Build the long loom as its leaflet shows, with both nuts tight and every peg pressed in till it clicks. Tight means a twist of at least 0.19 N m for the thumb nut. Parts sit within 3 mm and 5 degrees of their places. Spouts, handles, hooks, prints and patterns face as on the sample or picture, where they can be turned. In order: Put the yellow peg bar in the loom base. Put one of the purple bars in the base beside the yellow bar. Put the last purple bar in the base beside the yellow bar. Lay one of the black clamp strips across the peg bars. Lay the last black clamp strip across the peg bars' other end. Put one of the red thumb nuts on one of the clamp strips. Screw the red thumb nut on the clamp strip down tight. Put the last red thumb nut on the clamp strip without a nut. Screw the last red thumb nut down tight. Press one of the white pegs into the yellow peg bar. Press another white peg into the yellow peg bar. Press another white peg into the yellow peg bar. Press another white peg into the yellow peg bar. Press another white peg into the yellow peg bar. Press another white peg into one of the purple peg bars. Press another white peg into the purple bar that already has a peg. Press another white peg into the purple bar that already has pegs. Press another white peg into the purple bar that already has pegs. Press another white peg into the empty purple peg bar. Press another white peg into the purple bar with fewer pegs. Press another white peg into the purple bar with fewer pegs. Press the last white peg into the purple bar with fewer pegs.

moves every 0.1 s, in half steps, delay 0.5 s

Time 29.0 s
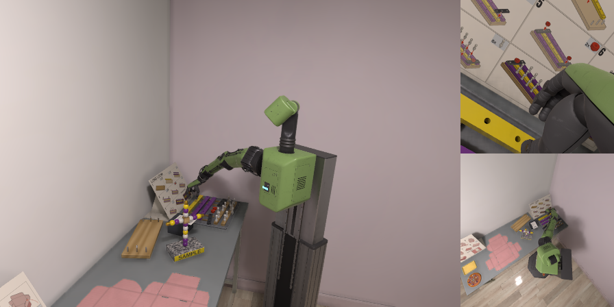C516 R447705695504600500403504525034t515522625i524571626m507571625r490540566e503618639

hold
hold
hold
hold
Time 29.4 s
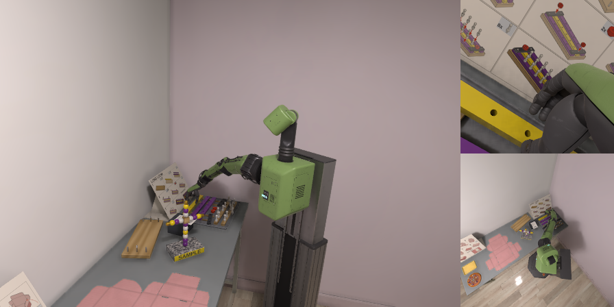C516 R447713695504600499403505525034t515522625i524571626m507571625r490540566e503627639

R504506498
R510512498
R509516496501500502500
R505514496500500504500
R499508498500500504500
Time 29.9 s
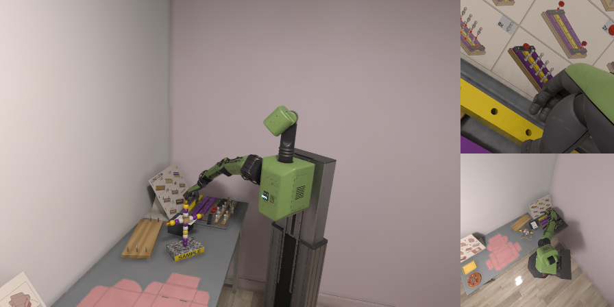C516 R447713695504600499403505525034t515522625i524571626m507571625r490540566e503628639

R496504500502500504500
R496500502
R498500501
hold
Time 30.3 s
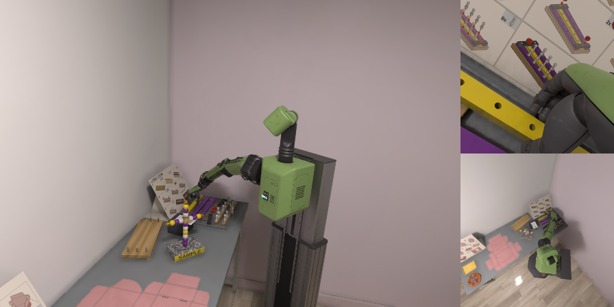C516 R449716694504600499403504525034t515522625i524571626m507571625r490540566e504629639

Rt500507500i500495500m500495500
hold
Rt500507500i500494500m500495500
Rt500500499i500494500m500499500
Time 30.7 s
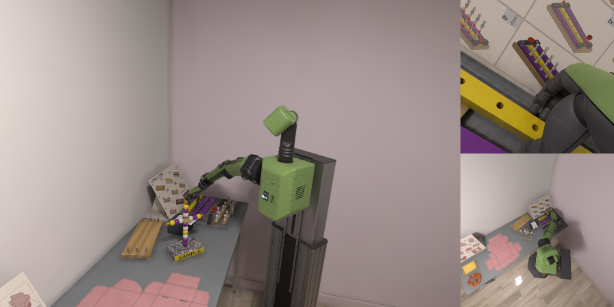C516 R448717694501600500403501525034t515522625i524571626m507571625r490540566e504631638

Rt501505498i500498499m500498499
Rt501510497i499497498m500496498r500500498
Rt501515496i499496498m500495498r500500497
Rt501513497
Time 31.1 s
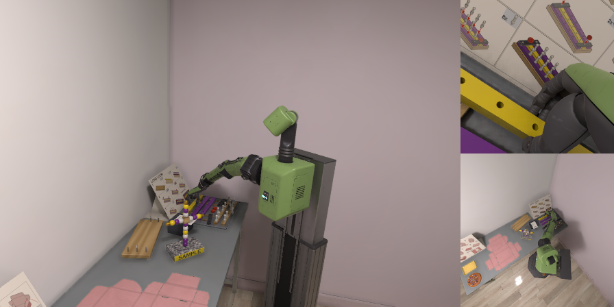C516 R448717694501600500403501525026t515526625i524567626m507567625r490540566e504631638

Ri499494499r500500497
Rr500500497
hold
Rr500500497
